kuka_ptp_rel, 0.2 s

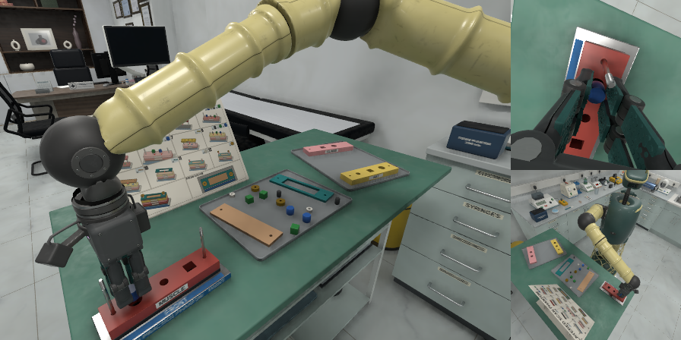R joints 113 -3 60 80 -60 -67 -6, 739 244 82, 1 0 -100, 97 -25 1, 18. Torso joints 627. Camera 404 385 431, 48 -75 -44, -85 -53 -2

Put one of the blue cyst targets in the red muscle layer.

PTP_REL {A1 -0.12, A2 -0.04, A3 -0.19, A4 0.04, A5 -0.07, A6 0.24, A7 0.02}
GRIP(0.0)
